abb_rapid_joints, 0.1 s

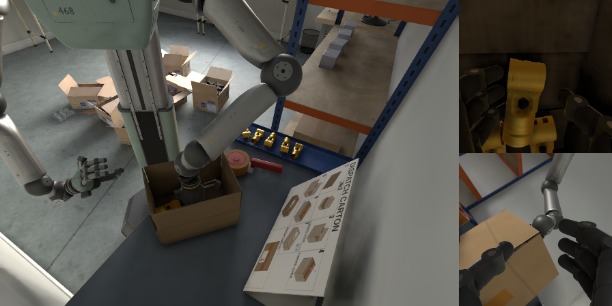R joints 19 27 -83 50 -37 94 12, 268 -49 146, -4 89 46, 43 -40 81, 50, tips 0 -34 145, 23 33 146, 0 33 147, -23 33 147. L joints 53 45 -105 101 -46 -39 -32, 380 227 28, 13 3 -99, 96 23 14, 58, tips 0 33 145, 23 -43 146, 0 -42 146, -23 -32 147. Torso joints 926. Base. Camera 809 291 776, -69 7 -72, 6 100 4
T_ROB_R: MoveAbsJ [19.4,26.7,-83.0,49.5,-37.0,94.2,11.5], vmax, fine, tool0;
T_ROB_R: g_MoveTo 50.0;
T_ROB_R: Set_thumb [0.0,-34.2,144.7];
T_ROB_R: Set_index [23.0,33.5,146.4];
T_ROB_R: Set_middle [0.0,33.4,146.7];
T_ROB_R: Set_ring [-23.0,33.4,146.5];
T_ROB_L: MoveAbsJ [52.5,44.9,-105.2,100.5,-45.6,-39.3,-31.8], vmax, fine, tool0;
T_ROB_L: g_MoveTo 57.7;
T_ROB_L: Set_thumb [0.0,33.0,145.0];
T_ROB_L: Set_index [23.0,-43.1,146.0];
T_ROB_L: Set_middle [0.0,-42.4,145.8];
T_ROB_L: Set_ring [-23.0,-31.5,147.0];
Set_torso [926.4];
Set_base [0.0,0.0,0.0];

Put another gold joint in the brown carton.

T_ROB_R: g_MoveTo 50.5;
T_ROB_R: Set_thumb [0.0,-34.6,144.8];
T_ROB_R: Set_index [23.0,33.9,146.4];
T_ROB_R: Set_middle [0.0,34.0,146.6];
T_ROB_R: Set_ring [-23.0,33.0,146.5];
T_ROB_L: MoveAbsJ [52.5,45.0,-105.3,100.5,-45.5,-39.3,-31.9], vmax, fine, tool0;
T_ROB_L: g_MoveTo 52.3;
T_ROB_L: Set_thumb [0.0,34.7,145.1];
T_ROB_L: Set_index [23.0,-34.5,147.0];
T_ROB_L: Set_middle [0.0,-34.4,146.8];
T_ROB_L: Set_ring [-23.0,-33.4,146.7];
Set_base [0.0,0.1,0.0];
